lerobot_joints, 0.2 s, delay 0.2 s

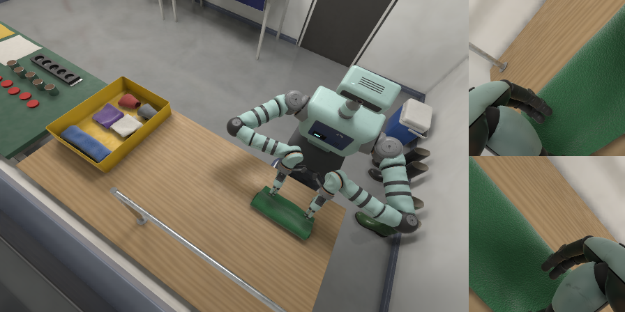R joints 80 52 -70 135 83 -120 138, 434 -90 870, 0 -1 -100, 100 -1 0, 54, tips 13 6 105, 18 73 106, 3 73 105. L joints 79 52 -69 135 82 -118 135, 436 90 870, -1 0 -100, -100 1 1, 53, tips 12 -6 105, 17 -72 106, 4 -72 105. Torso joints 178. Base. Camera 940 -118 1832, -48 -21 -85, -53 84 10
{"right_j1.pos": 79.7, "right_j2.pos": 51.6, "right_j3.pos": -70.1, "right_j4.pos": 135.1, "right_j5.pos": 83.2, "right_j6.pos": -119.7, "right_j7.pos": 137.9, "right_grip.pos": 66, "right_thumb_x.pos": 12.6, "right_thumb_y.pos": 6.5, "right_thumb_z.pos": 104.5, "right_index_x.pos": 17.9, "right_index_y.pos": 72.7, "right_index_z.pos": 105.5, "right_middle_x.pos": 3.1, "right_middle_y.pos": 72.5, "right_middle_z.pos": 105.4, "left_j1.pos": 78.7, "left_j2.pos": 51.8, "left_j3.pos": -69.0, "left_j4.pos": 134.7, "left_j5.pos": 82.2, "left_j6.pos": -118.1, "left_j7.pos": 135.0, "left_grip.pos": 66, "left_thumb_x.pos": 12.2, "left_thumb_y.pos": -6.4, "left_thumb_z.pos": 104.7, "left_index_x.pos": 17.5, "left_index_y.pos": -72.2, "left_index_z.pos": 105.7, "left_middle_x.pos": 3.6, "left_middle_y.pos": -72.2, "left_middle_z.pos": 105.2, "t1.pos": 177.6, "forward.pos": 0.0, "left.pos": 0.0, "turn_left.pos": 0.0}

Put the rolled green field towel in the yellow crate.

{"right_j1.pos": 80.2, "right_j2.pos": 52.1, "right_j3.pos": -67.7, "right_j4.pos": 131.0, "right_j5.pos": 83.2, "right_j6.pos": -116.5, "right_j7.pos": 132.0, "right_grip.pos": 83, "right_thumb_x.pos": 12.6, "right_thumb_y.pos": -1.9, "right_thumb_z.pos": 104.6, "right_index_x.pos": 17.9, "right_index_y.pos": 80.5, "right_index_z.pos": 105.6, "right_middle_x.pos": 3.0, "right_middle_y.pos": 80.1, "right_middle_z.pos": 105.4, "left_j1.pos": 79.5, "left_j2.pos": 52.1, "left_j3.pos": -66.7, "left_j4.pos": 130.6, "left_j5.pos": 82.4, "left_j6.pos": -115.2, "left_j7.pos": 129.4, "left_grip.pos": 84, "left_thumb_x.pos": 12.2, "left_thumb_y.pos": 2.2, "left_thumb_z.pos": 104.8, "left_index_x.pos": 17.5, "left_index_y.pos": -80.8, "left_index_z.pos": 105.7, "left_middle_x.pos": 3.5, "left_middle_y.pos": -80.7, "left_middle_z.pos": 105.2, "t1.pos": 177.6, "forward.pos": 0.0, "left.pos": 0.0, "turn_left.pos": 0.0}
